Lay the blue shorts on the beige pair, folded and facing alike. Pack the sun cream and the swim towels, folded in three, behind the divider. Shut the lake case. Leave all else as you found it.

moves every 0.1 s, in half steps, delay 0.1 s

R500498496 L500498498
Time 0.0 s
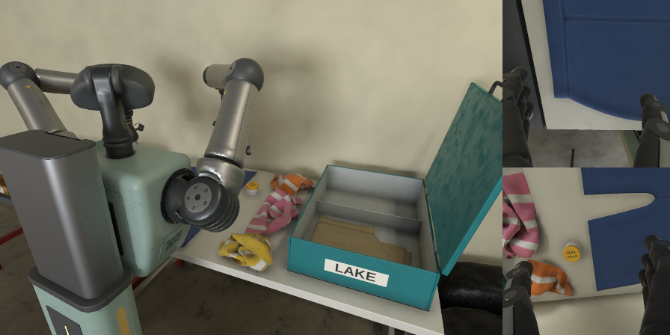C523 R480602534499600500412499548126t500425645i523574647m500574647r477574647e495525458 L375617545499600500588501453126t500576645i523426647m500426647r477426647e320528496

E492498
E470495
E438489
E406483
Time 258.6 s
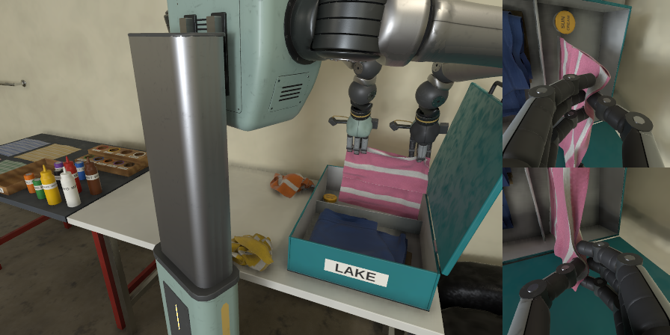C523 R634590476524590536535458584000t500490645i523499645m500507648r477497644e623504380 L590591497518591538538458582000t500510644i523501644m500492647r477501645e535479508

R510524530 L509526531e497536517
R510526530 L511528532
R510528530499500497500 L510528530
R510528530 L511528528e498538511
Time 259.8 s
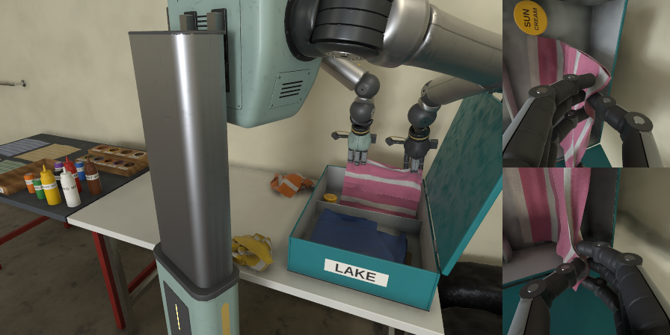C523 R643610496525590535535458584000t500490645i523498645m500507648r477497644e618514402 L598610516518591538538458582000t500510644i523501644m500492647r477501645e533500515

R510528530 L512528531e498536496
R509530527 L509530527e495542497
R509530527 L508530529
R508528526499500497500 L508528526
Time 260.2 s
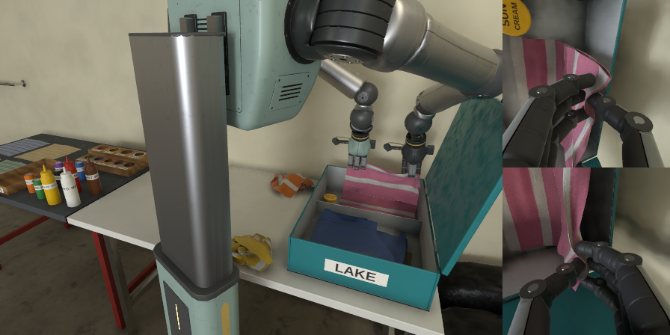C523 R646617502526590535535458584000t500490645i523498645m500507648r477497644e615519410 L601617522518591538538458582000t500510644i523501644m500492647r477501645e532508514

R507524523 L508524521e501534487
R506520518 L506518520e499534490
R502516513 L502516515e499528490
R500506507 L500506507e501518491
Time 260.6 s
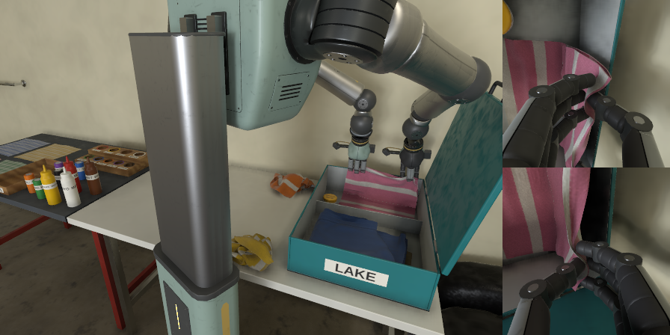C523 R648623507526590534534458584000t500490645i523498645m500507648r477497644e610523418 L604623528518591538538458582000t500510644i523501644m500492647r477501645e531515513

hold
L496498500
hold
hold
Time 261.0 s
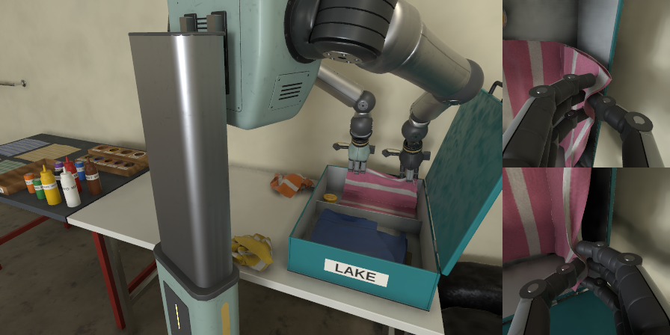C523 R648624508527590534534458584000t500490645i523498645m500507648r477497644e609524420 L604624529518591538538458582000t500510644i523501644m500492647r477501645e531516512

hold
R496496500
L496498500
hold
L496498500
hold
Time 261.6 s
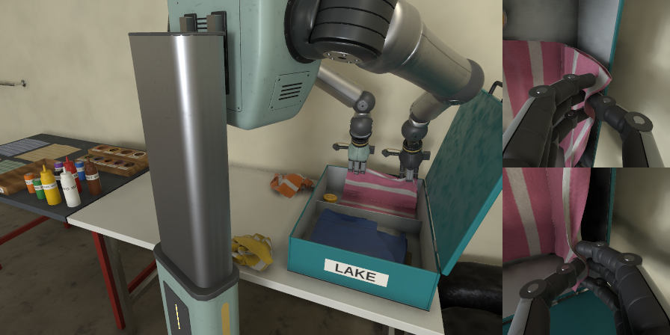C523 R648624508527590534534458584000t500490645i523498644m500507648r477497644e609524420 L604625529518591538538458582000t500509644i523501644m500492647r477501645e531516512

hold
R494490494497500501500 L493490496499500502500
R491484488 L490482489496500502500
R487490478496502502500 L486490480495500501500
R484502469493502503500 L485504475495502501500
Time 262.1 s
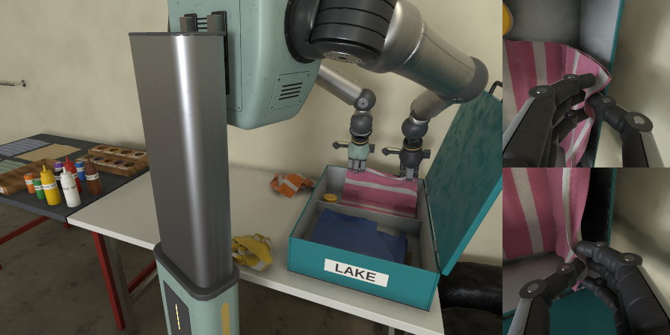C523 R647623507526591533535459584000t500490645i523498644m500507648r477497644e610522419 L603623527517592536539460583000t500510644i523501644m500492647r477501645e531515513

R483512471492502502500 L483514473493502503500
R484520472492502502500 L485518475493502503500
R486526473493502503500 L486524477493502503500
R487526476495502501500 L486526477493502503500
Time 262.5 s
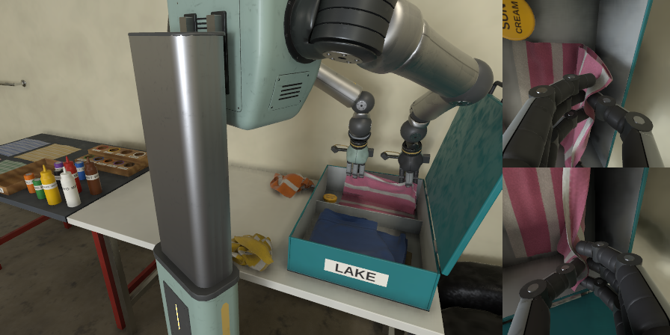C523 R644626500525593528537465586000t500490645i523498644m500507648r477497644e611523416 L601626521516593532541464584000t500509644i523501644m500492647r477501645e530516514

R485528475493502500500 L486528477493500503500
R485526475492502502500e492508514 L486526480493500503500
R485526475492502502500 L485528479493502503500
R487526478493502503500 L486526480493502503500
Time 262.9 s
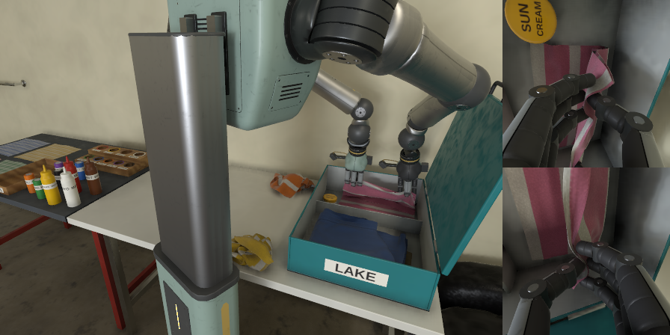C523 R642633495524595522539470587000t500490645i523498644m500507648r477497644e610526416 L598633517513595527542470585000t500509644i523501644m500492647r477501645e530521512

R486528477493502503500 L486526480493500503500
R484526476492502502500 L486528477493500503500
R485526475492502502500 L487526476492502502500
R487526476493502503500 L485526475491502504500
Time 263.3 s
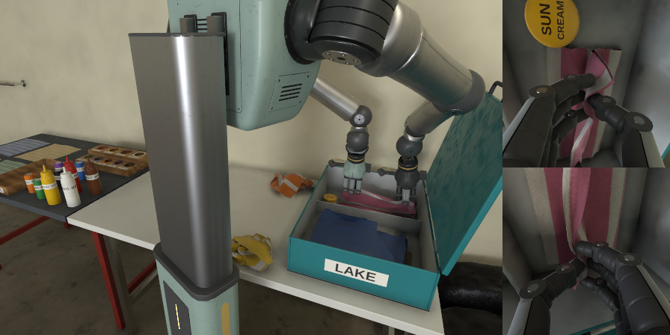C523 R639639490522596517541476588000t500490645i523498644m500507648r477497644e609528417 L596640512511597522544475587000t500509644i523501644m500492647r477501645e530525510

R486524477493502503500 L486524480493500503500
R487522478493502503500 L486524480493500503500
R490518482495500501500 L489518484
R491514485496500502500 L491512488496500502500
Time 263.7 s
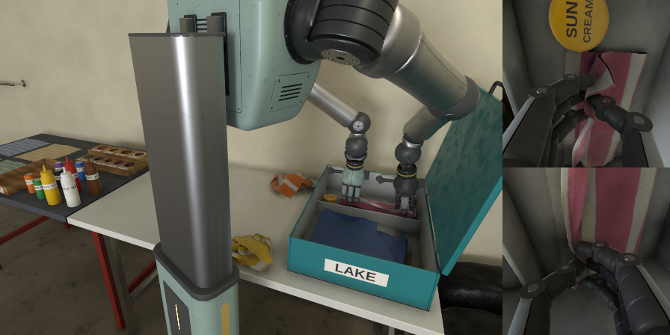C523 R637645485520597512543481588000t500490645i523498644m500507648r477497644e607532417 L594645507509598517545481588000t500509644i523501644m500492647r477501645e529529507

R494506491 L493506493
hold
hold
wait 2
R496496495501498498500 L494496494501500498500
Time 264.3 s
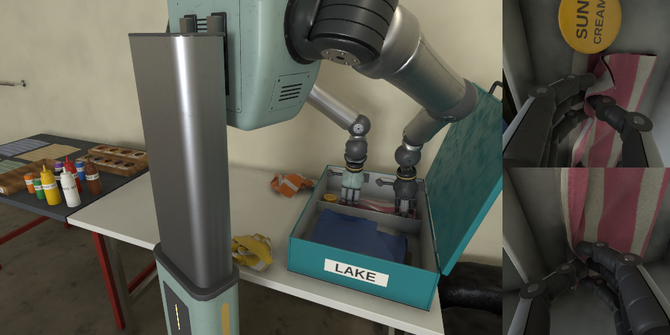C523 R636647484519598511543482589000t500490645i523498644m500507648r477497644e606533417 L593647506508598515545483588000t500509644i523501644m500492647r477501645e529530506

R494494491t500505497i500505501m500497497r500508502 L492496490504498498500t500496497i500493501m500503497r500495500
R495492490504498498500t500491500i500515502m500510499r500519503 L491494488504498498500t500510500i500481503m500490499r500486501
R495490492504498498500t500482500i500527502m500515498r500523502 L491492488504498498500t500519501i500476502m500483499r500473502
R495490492503498499500t500479501i500522501m500515499r500524501 L494490491t500521501i500482501m500480500
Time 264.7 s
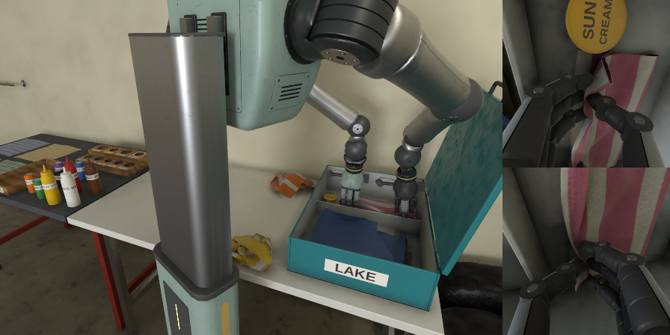C523 R636646482520597512542480589002t500490644i523503645m500509647r477503645e608532414 L592647504509598517544480588001t500510643i523495645m500491646r477497645e529530507

R494490494t500486501i500516501m500515500 L494488494t500514501i500485500m500486500r500483501
R494488494t500493500i500509500m500509500 L493488496m500493500
R494488494t500495500r500505500 L493488493m500495500r500495500
R494486494t500495500m500502500 L494488491m500495501r500495500
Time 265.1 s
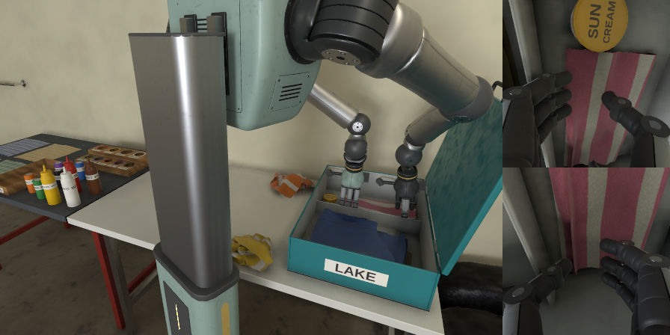C523 R635644481520597514541479589035t500473645i523525647m500526646r477526646e610531411 L592644503509598519543479588036t500528645i523474646m500475646r477475647e529529508

R494486494i500501500 L495486490r500495500
R496486495 L495486490m500496501r500495500
R497486493t500499500 L494488491
R496484495t500501500 L493486496m500499500r500499500
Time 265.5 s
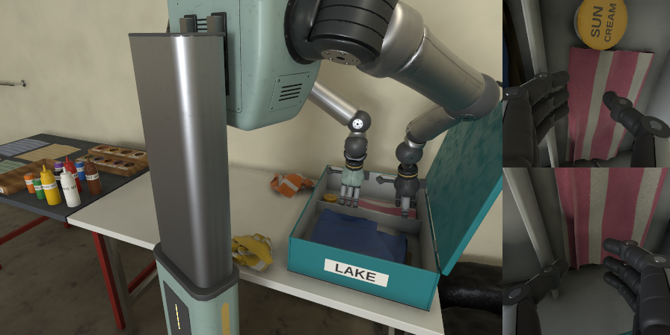C523 R635642480520597514541479589041t500469645i523528647m500528646r477528646e611530409 L591642501509598518543479588040t500529645i523472646m500471647r477471646e529527510

R494482494e505486499 L493482496m500501500r500501501
R493478496 L493478496r500502500
R493474496 L493476496m500502500
R493468496 L493470496
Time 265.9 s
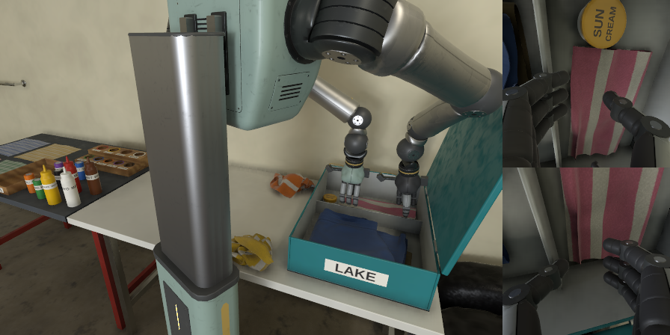C523 R634638479520597514541479589040t500470645i523528647m500528646r477528646e613527407 L590639500509598518543479588041t500529645i523472646m500471647r477471647e528525512

R493470496 L493470496
R497480498 L494480499
hold
hold
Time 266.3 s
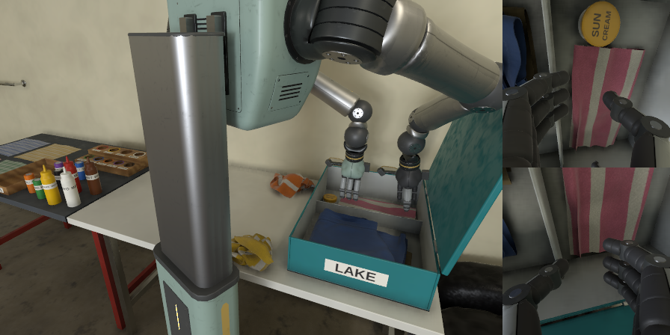C523 R633633478520597514541479589040t500470645i523528647m500528646r477528646e615524405 L590633500510598519543479588040t500529645i523472646m500472647r477471646e528522514

hold
R487478502501500498500 L493480500
R475456506 L490458501
R468440511 L487440506
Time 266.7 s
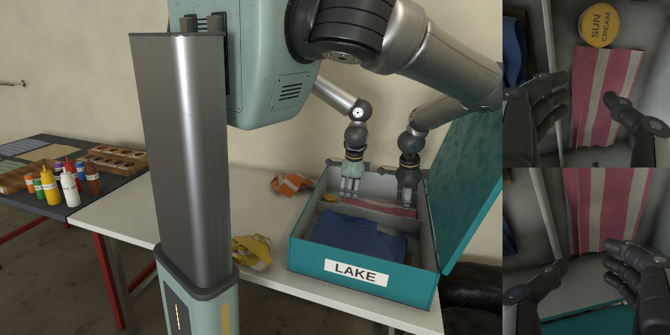C523 R633632478520597514541479589040t500470645i523528647m500528646r477528646e615524404 L589632500509598518543479588039t500529645i523472646m500472647r477471646e528521515

R459436513e506472509 L483436513500502500500
R447446517496500502500e501476522 L476450528500512500500
R436466520494502506500e491490537 L469468542501522503500
R432484524495504509500e486502543 L464482555501528503500
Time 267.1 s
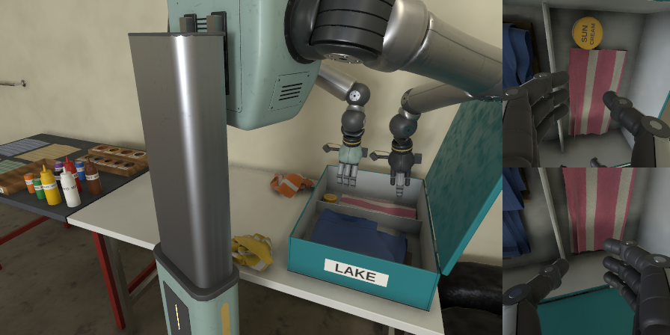C523 R624619481520597513541479589040t500470645i523528647m500528646r477528646e617518405 L586620503510598518547479586039t500529645i523472646m500472647r477471646e524513523

R426490525495504509500 L462490561501530503500
R425494522493504507500 L460496562500532504500
R423494523495504509500 L460494562501532503500
R425494522495504509500 L460494562501532503500
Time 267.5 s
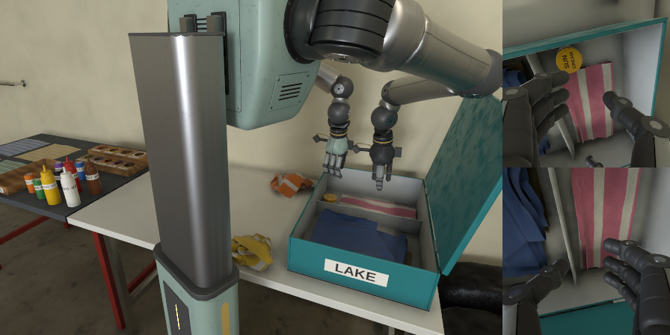C523 R609617486514599509545486588040t500470645i523528647m500528646r477528646e613519414 L579617516512598516565480573039t500529645i523472646m500472647r477471646e515508534

R425494522494502510500e475494553 L461492560501532503500
R425492522494502510500e475482557 L461494560501532503500
R425492522495504509500e473480556 L462494561501532503500
R431494521496504507500e473482552 L464494555501530503500
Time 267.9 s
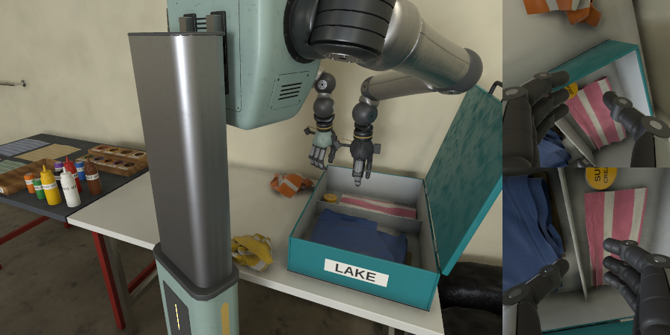C523 R592616492507600504547493588040t500470645i523528647m500528646r477528646e608518424 L570616529514598513582481555039t500529645i523472646m500472647r477471646e504503543

R437494518496504507500 L469494551501526503500
R449496514496502507500 L472496542499522502500
R459496510496502507500 L478494531500518500500
R476496504 L488496516502510501500
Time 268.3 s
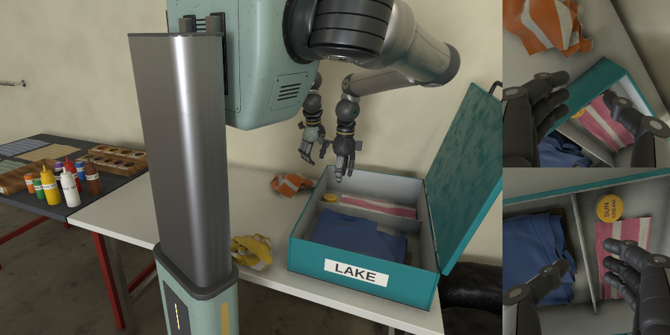C523 R579615496502600500550499587040t500470645i523528647m500528646r477528646e603516433 L563615541514598510591483537039t500529645i523472646m500472647r477471646e496499548

hold
L500498496500500500500
L500498496
hold
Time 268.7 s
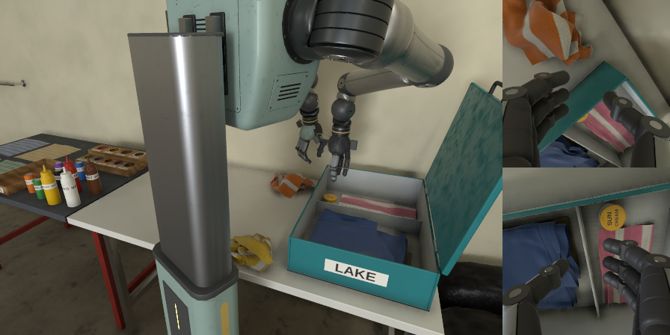C523 R576615497500600499551500586040t500470645i523528647m500528646r477528646e601517435 L562615543515598510593483533039t500529645i523472646m500472647r477471646e494499549

hold
L499498497
hold
hold
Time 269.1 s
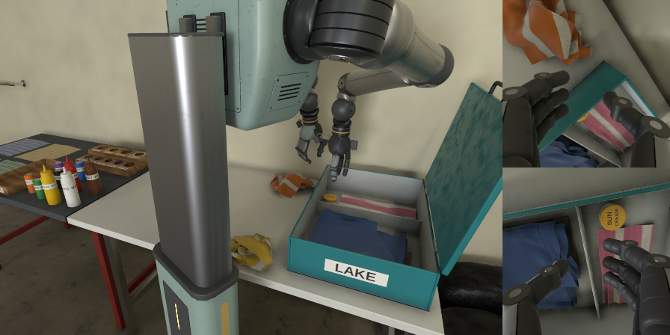C523 R576615497500600499551500586040t500470645i523528647m500528646r477528646e601517435 L562615543515598510593483533039t500529645i523472646m500472647r477471646e494499549

L500498496 B500501504
B501504517
L498498499 B501509535
R496500502 B501512550
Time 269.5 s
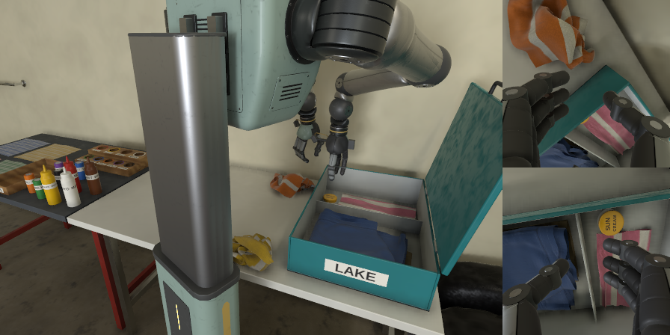C523 R573615501500600500547500588040t500470645i523528647m500528646r477528646e601517438 L557615546514598511592483536039t500529645i523472646m500472647r477471646e491499550

B501515558
B502516563
B502515559
B501512550
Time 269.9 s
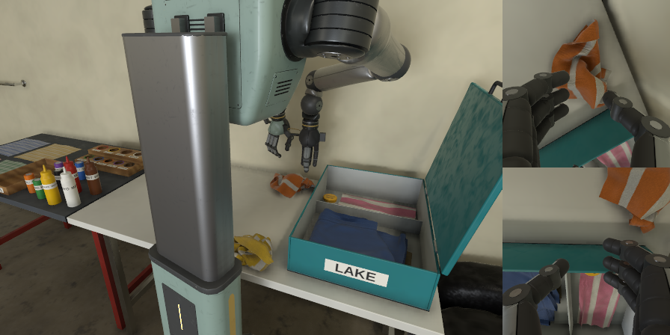C523 R551615521501600499531500595040t500470645i523528647m500528646r477528646e591517463 L527615563512598512584483552039t500529645i523472646m500472647r477471646e463499554

B500509536
R506496492 B500504518
hold
hold
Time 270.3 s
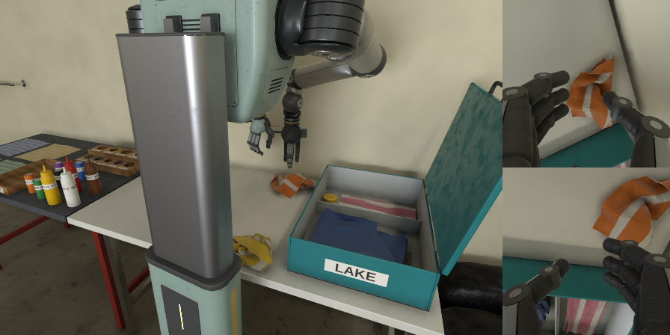C523 R539615529501600499522500597040t500470645i523528647m500528646r477528646e583517477 L512615569512598513579483559039t500529645i523472646m500472647r477471646e446499554

hold
hold
hold
hold
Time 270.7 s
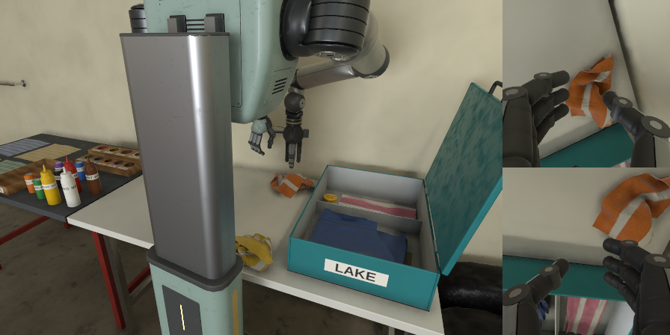C523 R540615529500600500522500597040t500470645i523528647m500528646r477528646e583517477 L513615568511598514579483559039t500529645i523472646m500472647r477471646e446499554

hold
hold
R501512502500508500500i500499500 L493498492
R502526509502518499500 L484500490
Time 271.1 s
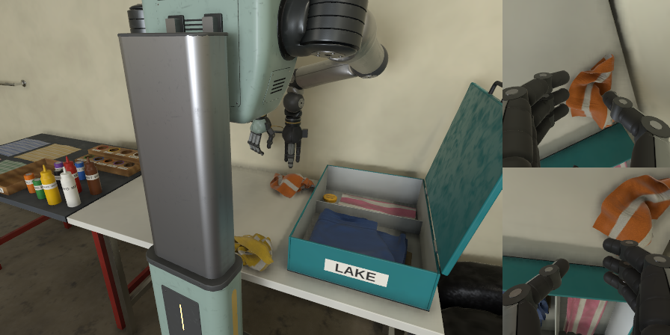C523 R540615529501600500523500597040t500470645i523528647m500528646r477528646e583517477 L512615568511598514579483559039t500529645i523472646m500472647r477471646e446499554

R501536513503524500500t500504499i500498500m500498500r500499500 L474500491
R499542517503528500500t500501500m500499500 L467500489
R497546518503532500500t500501500i500499500r500500501 L467500486
R500548518503532500500t500505499i500497499m500497500r500497500 L468500485
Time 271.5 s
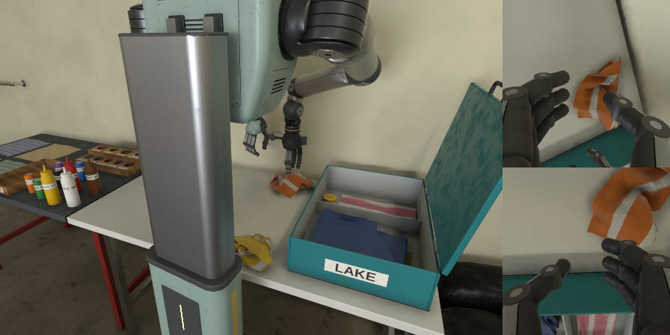C523 R540624533501600500542499591038t500472644i523526647m500527646r477528646e579522478 L506616566511598514579483559039t500529645i523472646m500472647r477471646e441498555

R502550517502532499500t500501500i500499500m500499500r500499500 L468500485
R502550517502530499500t500501500i500499500r500499500 L467502486e467512499
R500552516503522500500t500499501i500501500r500499500 L464504483e463520498
R501556510503512500500 L460506482e460514497
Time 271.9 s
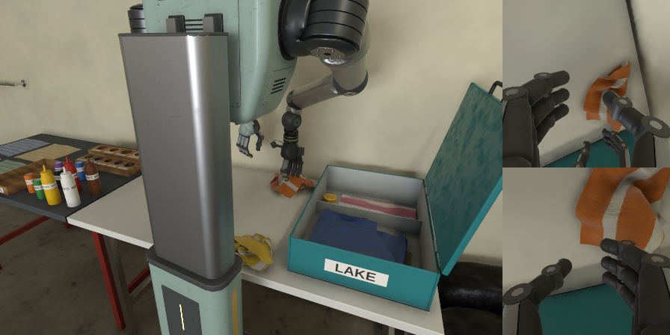C523 R540636538501600501562498579034t500473644i523525646m500525646r477527647e571530479 L499616564511598514579483559039t500529645i523472646m500472647r477471646e434499555

R501560507 L460508482
R501558507502502499500 L460508482500498500500
R500546503 L470508484498488501500
R501528502 L482504489497478500500
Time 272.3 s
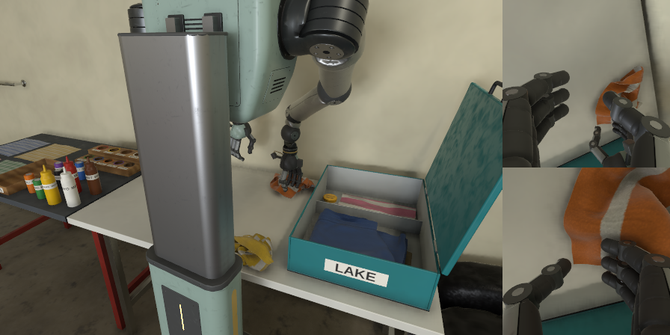C523 R540649540502600501565498576035t500473645i523526646m500526646r477526647e560536480 L490618560511598514578483560039t500529645i523472646m500472647r477471646e425501554

R504522499 L491502489497472500500
R503518497 L496502493497470500500
R500514497 L498502494497470500500
R500514497 L495502494497472500500
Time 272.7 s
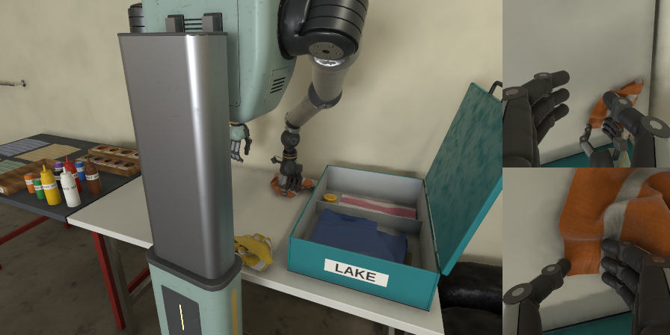C523 R541654541502600502564497576035t500473645i523526646m500525646r477526647e554539480 L488619559508599513563484576039t500529645i523472646m500472647r477471646e423503554

R500510497i500500501 L495500494497476500500
R500510494m500501501 L496500495497482500500
R500510494
Ri500502502
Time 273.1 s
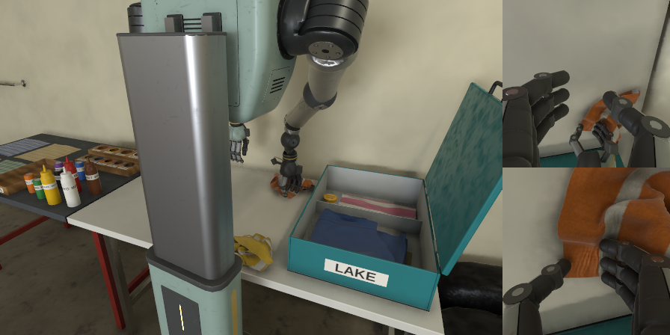C523 R541655542502600503565496576034t500473645i523524646m500524646r477525646e550540480 L487620558507599513550486585039t500529645i523472646m500472647r477471646e423504553

Ri500503502m500503502 L503500500500500500500
Ri500504502
Rm500504502 L502498499
Ri500505502
Rt500501500i500506503m500505503
L503498500
